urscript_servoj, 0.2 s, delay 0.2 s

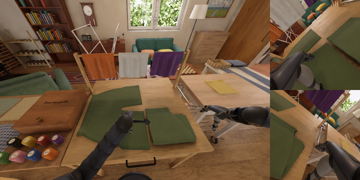R joints -4 114 -30 122 52 -20 62, 425 -438 947, 0 0 -100, 100 0 0, 96, tips 15 -12 123, 21 106 124, 4 106 125, -13 107 122, -28 104 102. L joints 14 5 -42 120 -12 -99 39, 441 29 870, 0 0 -100, -100 0 0, 96, tips 15 12 123, 21 -106 124, 4 -106 125, -13 -107 122, -28 -104 102. Torso joints 717. Base. Head 0 41. Camera 134 0 1436, 75 0 -66, 0 -100 0
servoj([-0.0663, 1.9971, -0.5228, 2.1255, 0.9067, -0.3522, 1.0760]) # right
rq_move(0) # right
set_thumb([0.015, -0.012, 0.123]) # right
set_index([0.021, 0.106, 0.124]) # right
set_middle([0.004, 0.106, 0.125]) # right
set_ring([-0.013, 0.107, 0.122]) # right
set_little([-0.028, 0.104, 0.102]) # right
servoj([0.2359, 0.0883, -0.7263, 2.0927, -0.2076, -1.7222, 0.6749]) # left
rq_move(0) # left
set_thumb([0.015, 0.012, 0.123]) # left
set_index([0.021, -0.106, 0.124]) # left
set_middle([0.004, -0.106, 0.125]) # left
set_ring([-0.013, -0.107, 0.122]) # left
set_little([-0.028, -0.104, 0.102]) # left
set_torso([0.717])
set_base([0.000, 0.000, 0.0000])
set_head([0.0000, 0.7221])

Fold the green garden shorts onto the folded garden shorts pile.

servoj([-0.0635, 2.0009, -0.5293, 2.1234, 0.9082, -0.3442, 1.0750]) # right
servoj([0.2361, 0.0859, -0.7299, 2.0900, -0.2115, -1.7221, 0.6763]) # left
set_base([0.000, 0.000, 0.0875])
